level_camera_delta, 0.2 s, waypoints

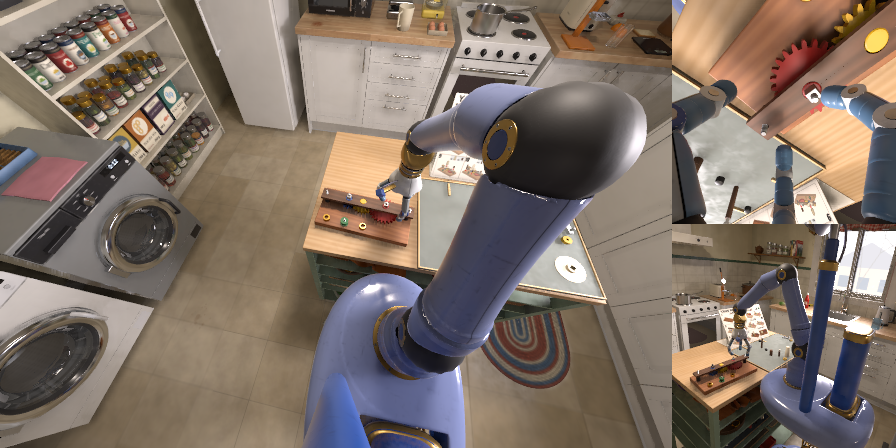R 192 584 409, 0 100 1, -3 -1 100, 77, tips 0 -53 146, 38 22 145, -36 21 143. Base. Camera 712, 0 87 50, 100 0 0

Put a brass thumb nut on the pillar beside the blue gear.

R569515460500471499471t500517491i486492488m510494489 B500501500
